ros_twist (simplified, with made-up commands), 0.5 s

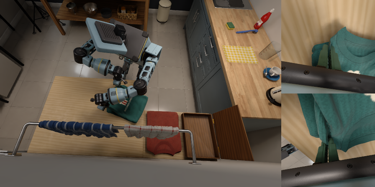R 375 72 45, 9 0 -100, 99 4 9, 4. L 601 80 44, -9 -1 -100, -100 -3 9, 4. Base. Camera 812 479 1131, -39 -16 -91, -46 89 4

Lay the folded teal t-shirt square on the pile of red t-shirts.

right_twist: {linear: {x: -0.012, y: 0.059, z: 0.016}, angular: {x: 0.01, y: -0.11, z: 0.00}}
right_gripper: {position: 0.000}
left_twist: {linear: {x: -0.008, y: 0.060, z: 0.016}, angular: {x: 0.00, y: 0.10, z: -0.01}}
left_gripper: {position: 0.000}
cmd_vel: {linear: {x: 0.000, y: 0.000}, angular: {z: 0.000}}
